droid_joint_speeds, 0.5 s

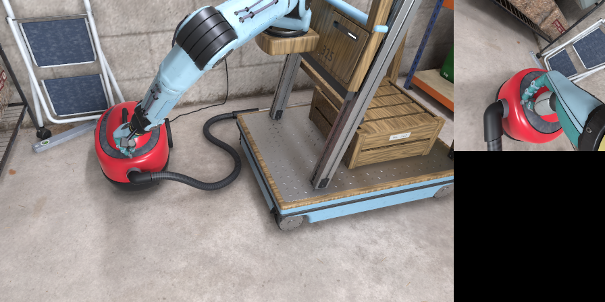R joints -48 84 -40 107 17 -11 64, 840 -38 242, 0 -15 -99, 78 -61 9, 1, tips 4 41 123, 22 49 123, 9 64 127, -10 43 56, -22 42 51. Torso joints 258. Camera 709 890 989, -18 -74 -65, -97 24 0

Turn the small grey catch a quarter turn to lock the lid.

[0.13, -0.11, 0.01, 0.20, -0.52, -0.60, -0.20, 0.85, 0.013, -0.019, 0.002, 0.002, 0.025, 0.004, -0.003, 0.005, -0.002, 0.000, -0.003, 0.008, -0.001, -0.003, 0.005, 0.004]
